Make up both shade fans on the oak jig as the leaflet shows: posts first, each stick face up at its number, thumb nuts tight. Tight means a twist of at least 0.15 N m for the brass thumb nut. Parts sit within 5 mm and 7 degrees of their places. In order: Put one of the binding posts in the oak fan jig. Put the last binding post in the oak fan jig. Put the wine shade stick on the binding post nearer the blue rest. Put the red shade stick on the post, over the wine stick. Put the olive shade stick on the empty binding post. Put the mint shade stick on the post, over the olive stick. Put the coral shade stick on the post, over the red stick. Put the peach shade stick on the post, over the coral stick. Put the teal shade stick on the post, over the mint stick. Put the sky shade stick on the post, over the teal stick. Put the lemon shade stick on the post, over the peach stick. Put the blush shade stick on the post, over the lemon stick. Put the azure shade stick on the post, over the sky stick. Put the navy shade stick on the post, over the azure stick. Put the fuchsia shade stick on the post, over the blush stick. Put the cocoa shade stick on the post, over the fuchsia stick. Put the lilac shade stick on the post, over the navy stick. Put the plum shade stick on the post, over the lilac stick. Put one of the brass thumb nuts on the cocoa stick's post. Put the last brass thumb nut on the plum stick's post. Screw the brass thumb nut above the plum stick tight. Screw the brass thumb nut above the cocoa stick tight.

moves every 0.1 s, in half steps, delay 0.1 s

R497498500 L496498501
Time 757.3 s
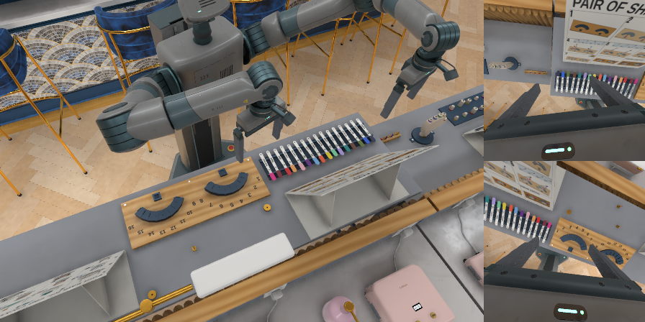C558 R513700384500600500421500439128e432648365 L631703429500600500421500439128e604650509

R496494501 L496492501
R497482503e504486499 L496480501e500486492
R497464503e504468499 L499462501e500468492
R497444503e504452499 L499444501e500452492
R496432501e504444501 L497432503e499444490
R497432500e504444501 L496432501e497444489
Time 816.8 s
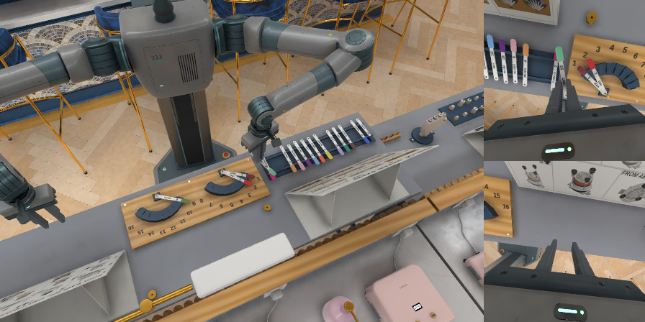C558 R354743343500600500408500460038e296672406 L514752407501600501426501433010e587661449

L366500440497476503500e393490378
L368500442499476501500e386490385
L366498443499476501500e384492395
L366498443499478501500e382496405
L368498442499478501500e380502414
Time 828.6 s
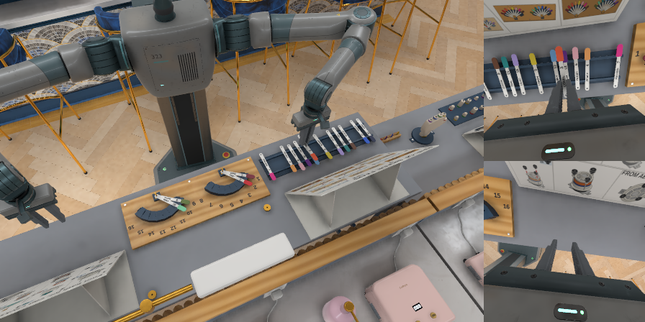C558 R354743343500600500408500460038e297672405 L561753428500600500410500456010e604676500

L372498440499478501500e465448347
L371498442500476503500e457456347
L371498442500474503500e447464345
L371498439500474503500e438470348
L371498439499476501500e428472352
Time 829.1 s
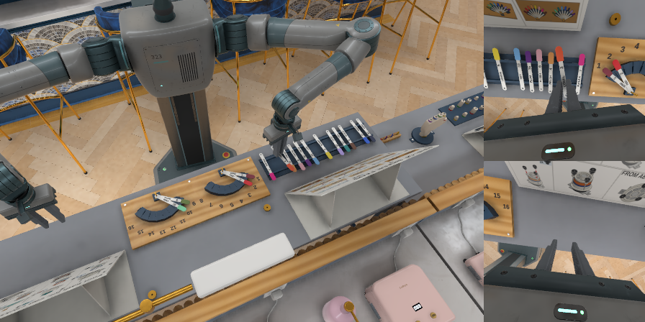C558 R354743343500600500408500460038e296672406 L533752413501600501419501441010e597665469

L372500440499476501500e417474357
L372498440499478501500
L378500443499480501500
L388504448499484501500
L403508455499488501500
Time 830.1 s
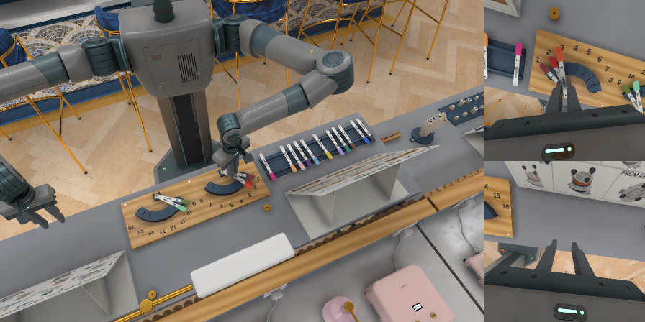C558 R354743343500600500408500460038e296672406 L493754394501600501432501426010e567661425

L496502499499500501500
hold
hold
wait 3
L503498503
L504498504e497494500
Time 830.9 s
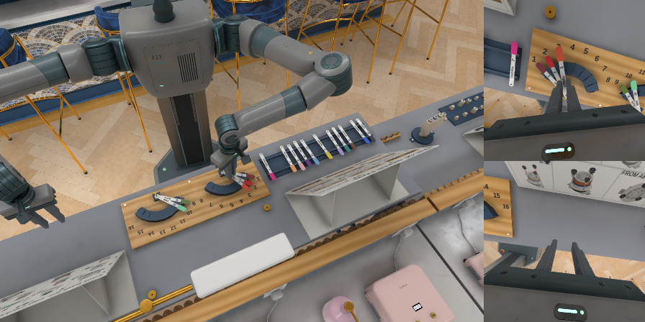C558 R354743343500600500408500460038e296672406 L491755393500600500432500426010e566661424

hold
hold
hold
hold
L496500510
L491500514
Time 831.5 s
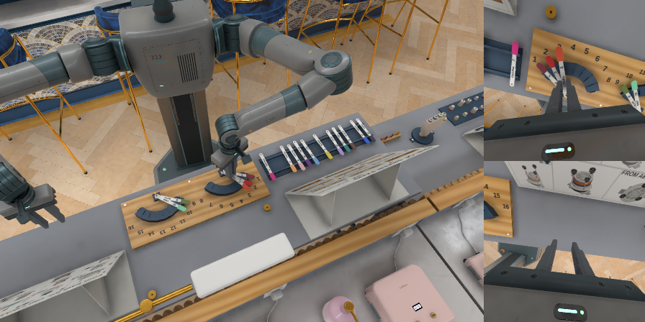C558 R354743343500600500408500460038e296672406 L492755393500600500432500426010e566660424

L488500517
L488502514
L493504510
L497506506
L501508504
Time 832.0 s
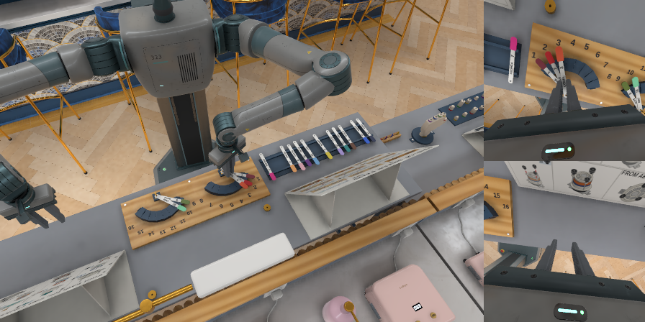C558 R354743343500600500408500460038e296672406 L489756395500600500432500426010e565660423

L503508503
hold
L500502503
L500500503
hold
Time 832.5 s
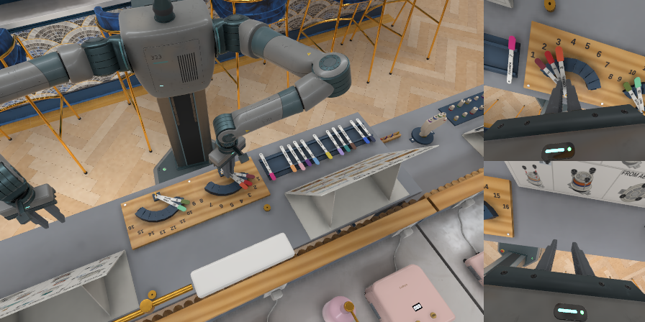C558 R354743343500600500408500460038e296672406 L489757395500600500432500426010e565661423

hold
L503506503
L503512503
L501520501
L501520501
L501518501
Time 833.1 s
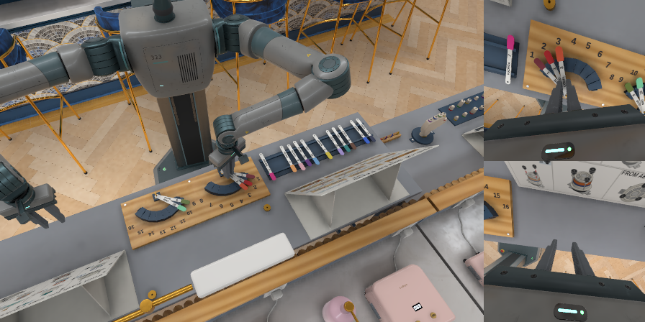C558 R354743343500600500408500460038e296672406 L489759395500600500432500426010e565663422

L500514503500500500510
L501508504500500500507
hold
L503500503
L503496503
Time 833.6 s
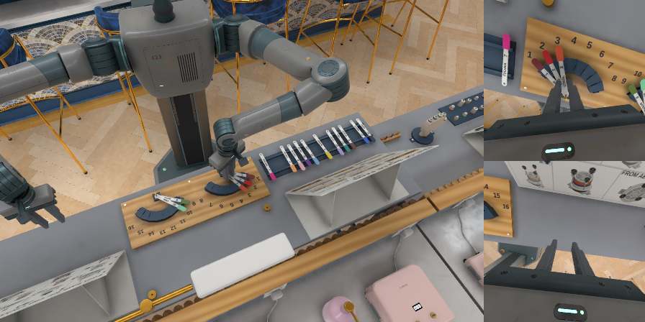C558 R354743343500600500408500460038e296672406 L489762395500600500432500426017e565665421

L503480503
L508462506500502500500
L531448517500508500500
L558446530500514500500
L590460546500524500500e578482583
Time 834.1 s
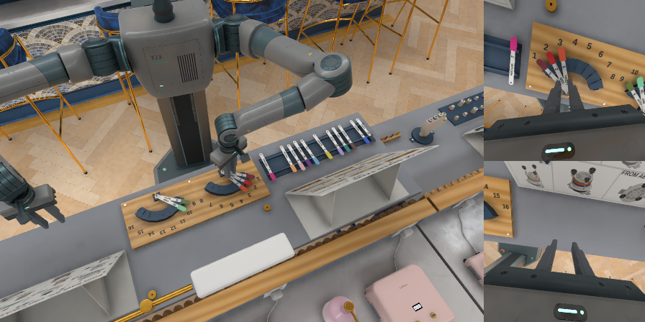C558 R354743342500600500408500460038e296672406 L492756396500600500431500428017e566662423

L615478558500530500500e595494606
L629492567500534500500e599504622
L632498570500536500500
L632502570500536500500
L631508568501536499500
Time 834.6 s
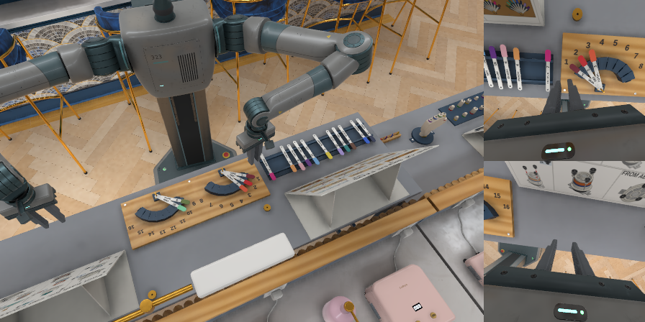C558 R354743343500600500408500460038e296672406 L512753407500600499418499442017e585660445

L624518564501532499500
L612528558501526499500
L593536549501518499500e540538601
L573538538e527532577
L551532526e518520553
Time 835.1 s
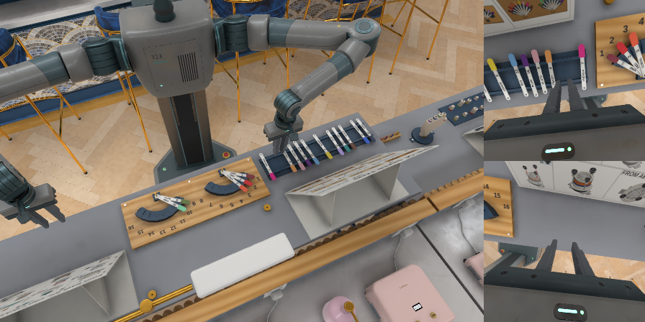C558 R354743343500600500408500460038e296672406 L538757420499600500408499462017e599669474

Re504494496 L534524517
L520514512
hold
hold
hold
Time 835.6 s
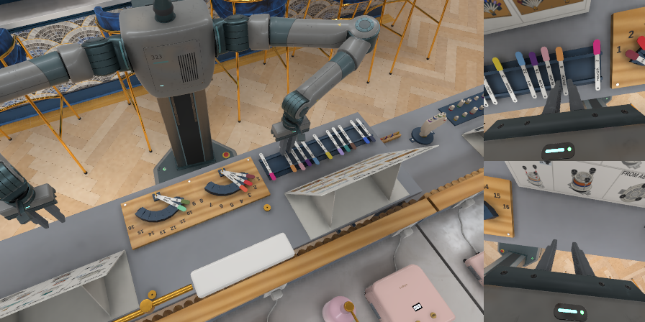C558 R354743343500600500408500460038e297672406 L544762422500600500407500462017e601672481

hold
hold
hold
L499498501
L497498500
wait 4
L500504503
L501508504
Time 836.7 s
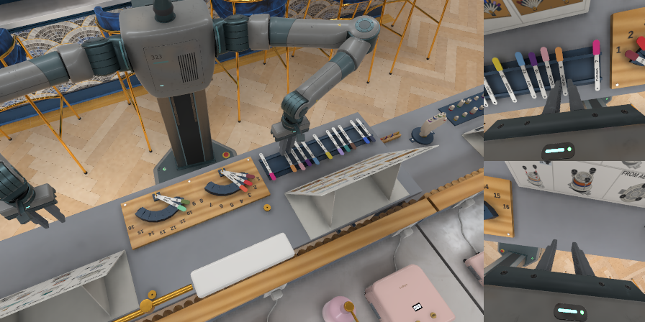C558 R354743343500600500408500460038e297672406 L544762422500600500407500462017e601672481

L501512504
L500512503
L500510503
hold
L501504501
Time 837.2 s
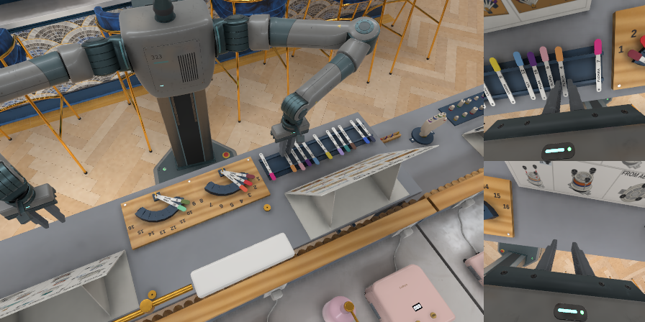C558 R354743343500600500408500460038e297672406 L544764422500600500407500462017e601673480

hold
L500502503499500499483
hold
hold
L500500503
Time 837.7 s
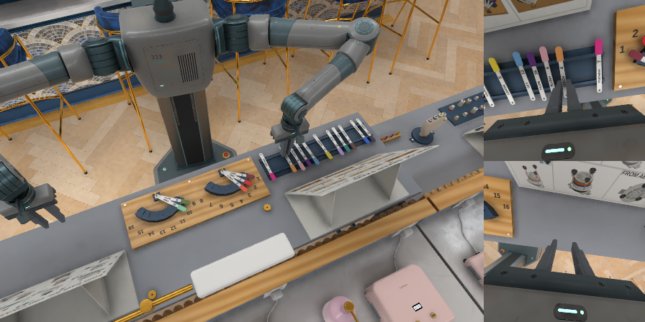C558 R354743343500600500408500460038e297672406 L544764422500600500407500462010e601673480

L500492503
L500476503
L493454498
L482432490
L456434478501496501500
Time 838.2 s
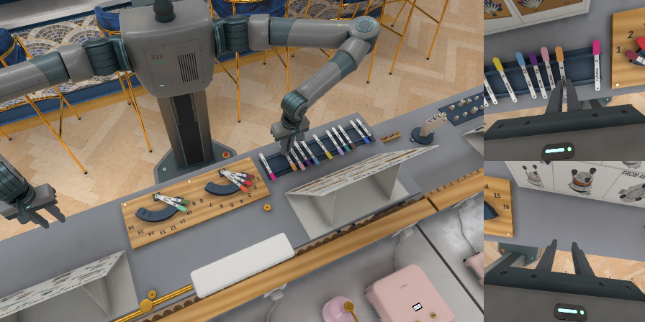C558 R354743343500600500408500460038e297672406 L544761422500600500407500462010e601672481

L427450459501494501500
L400474446501492501500e452456373
L386490438500490500500e440462355
L381496435499488501500e428466355
L379498436499488501500
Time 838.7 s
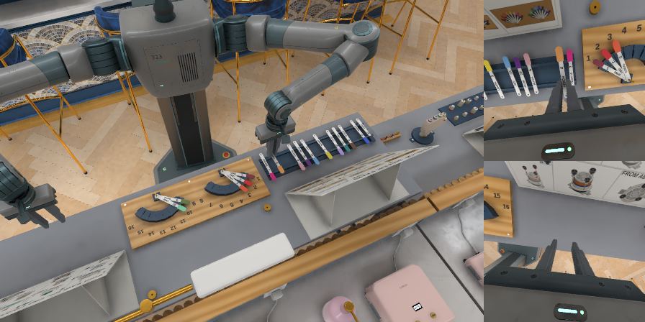C558 R354743343500600500408500460038e297672406 L527753412501600501409501458010e595664463

L381498438499488501500
L382500439499488501500
L388502439499488501500
L398504443499490501500e412494401
L412506452
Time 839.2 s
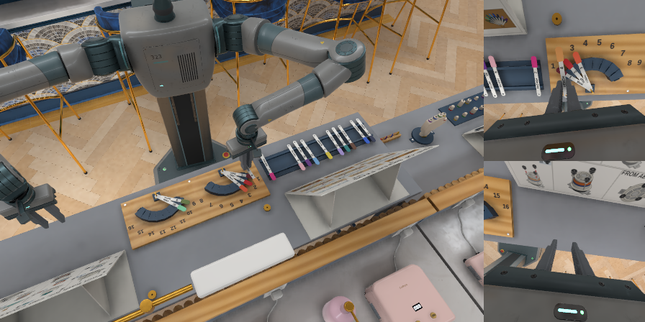C558 R354743343500600500408500460038e296671406 L505753400501600501413501451010e578660436

L427510462499496501500
L444510471
L461508480
L476506487
hold
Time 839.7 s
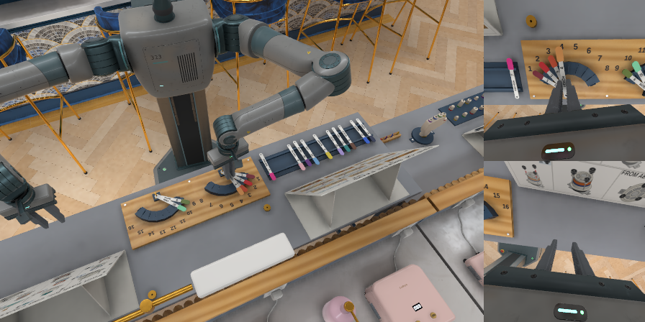C558 R354743343500600500408500460038e296672406 L490755391500600500415501448010e565660423

hold
hold
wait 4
L504498504
hold
hold
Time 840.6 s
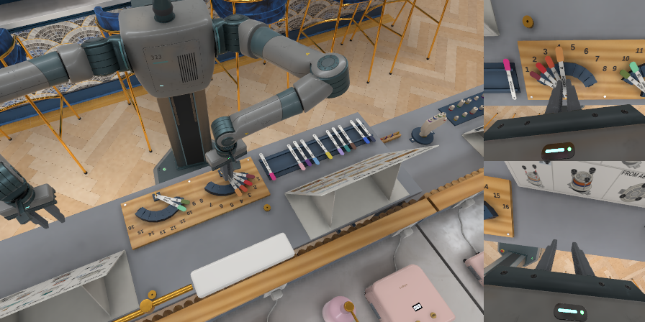C558 R354743343500600500408500460038e296672406 L489755391500600500415500448010e563661422

hold
hold
L496500510
L494500517
L491502520
L494502517
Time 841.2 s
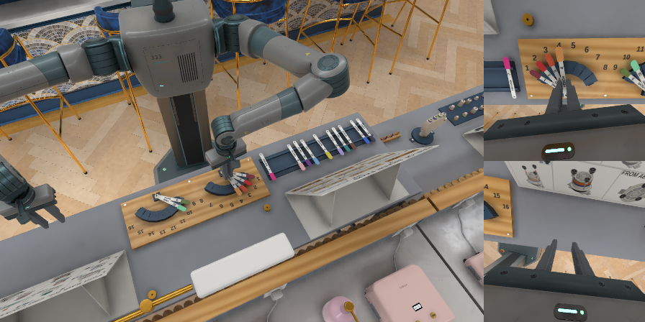C558 R354743343500600500408500460038e296672406 L488755392500600500415500448010e564661422

L497504511
L498504507
L501508504
L501508501
L501506501
